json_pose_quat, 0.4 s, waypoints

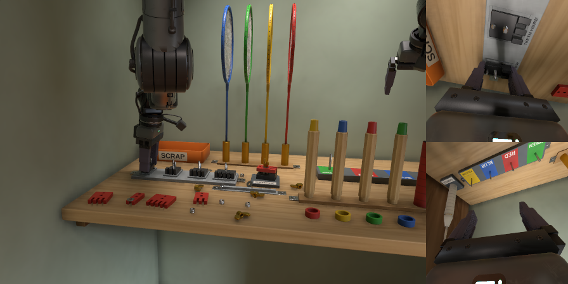R 461 -256 268, 57 -8 -82, 16 99 2, 94. L 438 442 35, 6 13 -99, -100 0 -6, 52. Base. Camera -450 80 318, 96 18 -22, 19 -98 1
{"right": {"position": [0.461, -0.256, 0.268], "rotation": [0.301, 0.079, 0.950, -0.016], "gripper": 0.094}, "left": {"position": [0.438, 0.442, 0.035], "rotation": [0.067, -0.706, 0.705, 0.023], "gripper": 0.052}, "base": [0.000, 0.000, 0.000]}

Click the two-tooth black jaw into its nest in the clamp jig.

{"right": {"position": [0.460, -0.256, 0.268]}, "left": {"position": [0.435, 0.441, 0.030], "rotation": [0.006, -0.707, 0.708, 0.001], "gripper": 0.042}}
